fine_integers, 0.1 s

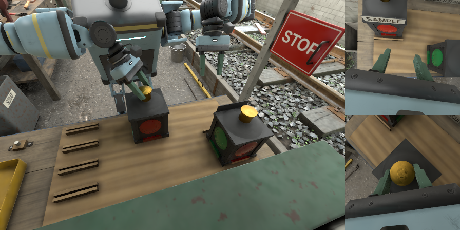R 436 12 220, 31 43 -85, 81 -58 0, 51. L 449 266 260, 49 -11 -87, -22 -98 0, 55. Base. Camera 883 -55 578, -63 25 -73, 34 94 3
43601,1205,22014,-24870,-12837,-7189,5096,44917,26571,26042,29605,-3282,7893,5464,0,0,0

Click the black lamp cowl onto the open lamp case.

43608,1210,22418,-24901,-12819,-7143,4096,44887,26514,26102,29605,-3288,7903,5464,-5,0,1
